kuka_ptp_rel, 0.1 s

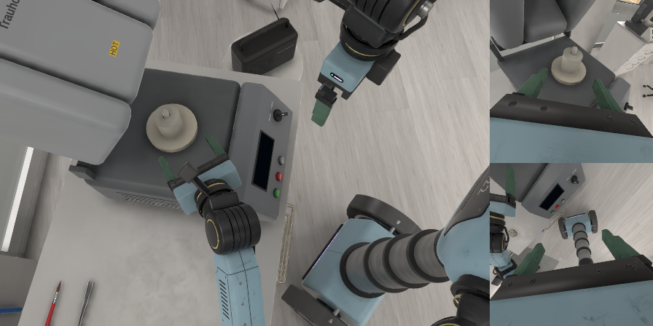R joints 119 10 -86 91 -61 98 -96, 356 22 439, 0 0 -100, 0 -100 0, 110. L joints 27 44 -27 121 -147 56 25, 538 207 252, 83 -34 -44, -37 -93 1, 86. Torso joints 421. Camera 286 340 963, 20 -25 -95, -78 -62 0

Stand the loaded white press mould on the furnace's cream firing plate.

END
